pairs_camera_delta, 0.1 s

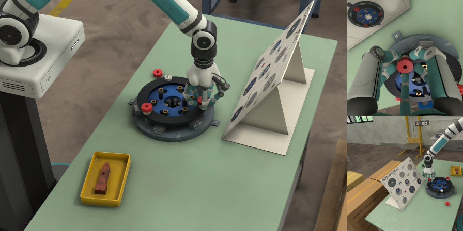R 93 -50 1839, 2 73 68, -97 -16 20, 39, tips 0 -28 146, 26 -8 146, 16 22 147, -16 22 147, -26 -9 147. Base. Camera 2108, -2 -73 -68

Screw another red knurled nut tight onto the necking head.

position x=+0 y=+0 z=+0 rotation rx=+0.0 ry=+0.3 rz=+0.2 grip=-2 thumb thumb_x=+0 thumb_y=+1 thumb_z=+0 index index_x=-1 index_y=+1 index_z=+0 middle middle_x=-2 middle_y=-1 middle_z=+0 ring ring_x=+1 ring_y=-2 ring_z=+0 little little_x=+2 little_y=+0 little_z=+0 | base forward=+0 left=+0 turn_left=+0.0
